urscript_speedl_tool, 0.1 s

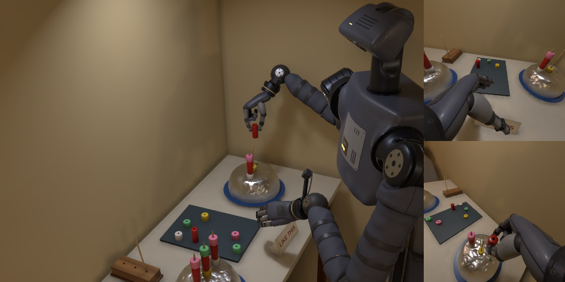R 101 842 1639, -2 92 -40, -100 0 5, 8, tips 15 30 125, 16 62 126, 7 43 69, -10 40 61, -21 40 56. L 147 981 1287, 7 75 66, 99 0 -11, 96, tips 15 12 123, 21 -106 124, 4 -106 125, -13 -107 122, -28 -104 102. Camera 1907, -3 48 88, 100 7 0

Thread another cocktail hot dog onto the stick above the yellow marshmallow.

speedl(in_tool([0.062, 0.034, 0.040, 0.00, 0.00, 0.00]), a=5) # right
rq_move(255) # right
set_thumb([0.000, 0.000, 0.000]) # right
set_index([0.000, 0.000, 0.000]) # right
set_middle([0.000, 0.000, 0.000]) # right
set_ring([0.000, 0.000, 0.000]) # right
set_little([0.000, 0.000, 0.000]) # right
speedl(in_tool([0.000, 0.000, 0.000, 0.00, 0.00, 0.00]), a=5) # left
rq_move(0) # left
set_thumb([0.000, 0.000, 0.000]) # left
set_index([0.000, 0.000, 0.000]) # left
set_middle([0.000, 0.000, 0.000]) # left
set_ring([0.000, 0.000, 0.000]) # left
set_little([0.000, 0.000, 0.000]) # left
